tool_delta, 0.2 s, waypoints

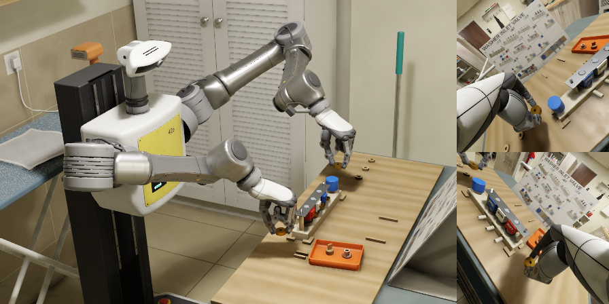R 80 881 1446, 4 100 -1, 99 -4 -11, 10, tips 15 32 134, 17 67 135, 7 49 68, -11 47 60. L 259 846 1725, 3 100 -3, -79 4 62, 10, tips 16 -32 134, 16 -68 135, 7 -48 68, -12 -47 60. Base. Camera 954, -2 42 91, 100 6 0

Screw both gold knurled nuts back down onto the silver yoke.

R503504481500501483490t501511497i502491497m500500500r500500500 L531494466500500501490t501491497i501509498m500500500r500500500 B500500500
